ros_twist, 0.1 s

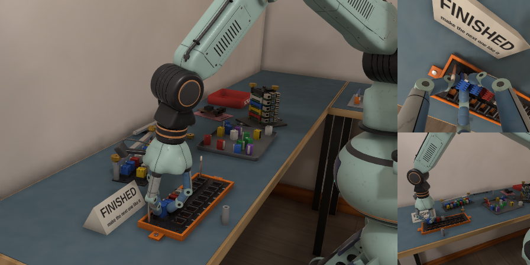R 343 464 39, 11 0 -99, 2 -100 0, 17, tips 0 -16 146, 15 8 146, -15 9 146. Base. Camera -42 1105 465, 41 -85 -34, -89 -45 5

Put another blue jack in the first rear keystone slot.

twist: {linear: {x: 0.000, y: 0.000, z: 0.000}, angular: {x: 0.00, y: 0.00, z: 0.00}}
gripper: {position: 0.002}
thumb: {thumb_x: 0.000, thumb_y: 0.000, thumb_z: 0.000}
index: {index_x: 0.000, index_y: 0.000, index_z: 0.000}
middle: {middle_x: 0.000, middle_y: 0.000, middle_z: 0.000}
cmd_vel: {linear: {x: 0.000, y: 0.000}, angular: {z: 0.00}}
